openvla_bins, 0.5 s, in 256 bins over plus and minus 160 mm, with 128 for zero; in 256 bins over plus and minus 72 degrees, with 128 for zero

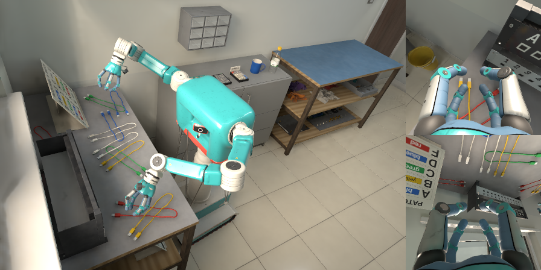R -476 -235 1436, -44 89 15, 32 31 -90, 35, tips 0 -24 123, 24 0 123, 0 24 123, -24 0 123. L -274 295 1151, -50 86 -7, -71 -45 -54, 36, tips 0 25 123, 25 0 123, 0 -25 123, -25 0 123. Base. Camera 1164, 14 -74 -66

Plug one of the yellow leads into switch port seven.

128 128 128 128 128 128 72 128 128 128 128 128 128 128 128 128 128 128 128 133 130 131 126 132 123 73 128 128 128 128 128 128 128 128 128 128 128 128 128 128 128
